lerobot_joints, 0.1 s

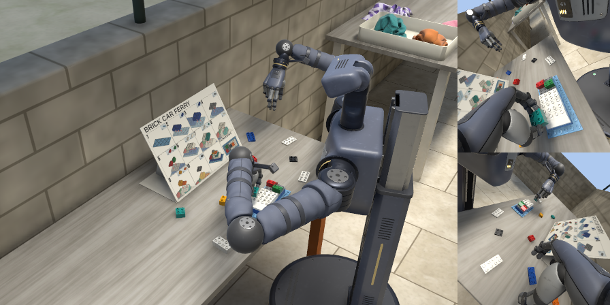R joints 98 95 -81 104 128 -92 -65, 358 -422 164, 0 0 -100, 17 98 0, 76, tips 15 1 124, 24 92 125, 7 92 125, -10 40 66, -22 39 59. L joints 94 56 -87 133 107 -58 -20, 338 87 103, 1 1 -100, 7 100 1, 25, tips 15 -28 124, 25 -68 125, 6 -68 125, -10 -42 56, -22 -42 51. Torso joints 506. Base. Camera 71 1384 1177, 22 -79 -57, -96 -26 0
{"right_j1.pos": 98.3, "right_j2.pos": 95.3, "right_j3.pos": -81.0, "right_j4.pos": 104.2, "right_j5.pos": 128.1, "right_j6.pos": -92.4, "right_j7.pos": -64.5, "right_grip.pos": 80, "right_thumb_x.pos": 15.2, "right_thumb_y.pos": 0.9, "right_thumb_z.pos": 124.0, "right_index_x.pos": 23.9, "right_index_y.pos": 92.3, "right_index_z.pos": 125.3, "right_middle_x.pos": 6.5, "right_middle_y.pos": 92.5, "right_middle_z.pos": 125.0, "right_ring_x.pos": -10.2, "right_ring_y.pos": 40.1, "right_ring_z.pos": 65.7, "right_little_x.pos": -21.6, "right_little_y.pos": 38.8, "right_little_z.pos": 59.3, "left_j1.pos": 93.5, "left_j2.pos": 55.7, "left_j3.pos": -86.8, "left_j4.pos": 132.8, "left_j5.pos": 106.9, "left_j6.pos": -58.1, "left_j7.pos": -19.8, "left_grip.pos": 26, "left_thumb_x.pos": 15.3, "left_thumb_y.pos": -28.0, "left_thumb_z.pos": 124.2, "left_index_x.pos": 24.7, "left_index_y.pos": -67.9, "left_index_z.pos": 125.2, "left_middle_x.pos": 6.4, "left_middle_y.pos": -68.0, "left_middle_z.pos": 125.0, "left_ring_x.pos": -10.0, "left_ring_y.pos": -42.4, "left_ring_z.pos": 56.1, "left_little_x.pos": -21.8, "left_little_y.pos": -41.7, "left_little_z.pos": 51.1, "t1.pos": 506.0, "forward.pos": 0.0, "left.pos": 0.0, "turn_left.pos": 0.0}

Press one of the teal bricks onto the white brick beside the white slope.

{"right_j1.pos": 100.1, "right_j2.pos": 95.1, "right_j3.pos": -82.7, "right_j4.pos": 104.1, "right_j5.pos": 128.0, "right_j6.pos": -92.6, "right_j7.pos": -64.4, "right_grip.pos": 79, "right_thumb_x.pos": 15.1, "right_thumb_y.pos": 1.1, "right_thumb_z.pos": 124.0, "right_index_x.pos": 23.9, "right_index_y.pos": 92.1, "right_index_z.pos": 125.3, "right_middle_x.pos": 6.5, "right_middle_y.pos": 92.9, "right_middle_z.pos": 124.9, "right_ring_x.pos": -10.3, "right_ring_y.pos": 40.0, "right_ring_z.pos": 65.7, "right_little_x.pos": -20.8, "right_little_y.pos": 38.7, "right_little_z.pos": 59.1, "left_j1.pos": 93.1, "left_j2.pos": 52.1, "left_j3.pos": -87.1, "left_j4.pos": 136.1, "left_j5.pos": 109.0, "left_j6.pos": -57.9, "left_j7.pos": -23.1, "left_grip.pos": 11, "left_thumb_x.pos": 21.2, "left_thumb_y.pos": -70.1, "left_thumb_z.pos": 103.2, "left_index_x.pos": 21.1, "left_index_y.pos": -44.6, "left_index_z.pos": 116.4, "left_middle_x.pos": 5.1, "left_middle_y.pos": -45.2, "left_middle_z.pos": 114.1, "left_ring_x.pos": -10.1, "left_ring_y.pos": -42.6, "left_ring_z.pos": 55.8, "left_little_x.pos": -21.4, "left_little_y.pos": -41.7, "left_little_z.pos": 51.0, "t1.pos": 505.1, "forward.pos": 0.0, "left.pos": 0.0, "turn_left.pos": 0.0}
